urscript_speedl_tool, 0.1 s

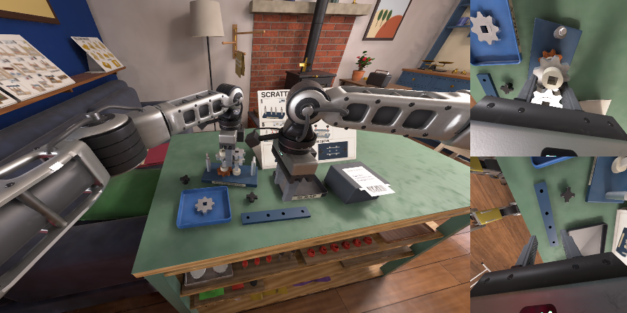R 119 292 266, 0 100 0, -12 0 99, 46. L -16 330 437, 0 100 0, 13 0 99, 44. Base. Head -1 36. Camera 416, 0 59 80, 100 0 0

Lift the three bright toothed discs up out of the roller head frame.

speedl(in_tool([0.000, 0.000, 0.000, 0.00, 0.00, 0.00]), a=5) # right
rq_move(149) # right
speedl(in_tool([0.004, 0.000, -0.093, 0.00, 0.00, 0.00]), a=5) # left
rq_move(182) # left
set_base([0.000, 0.000, 0.00])
set_head([0.00, 0.00])
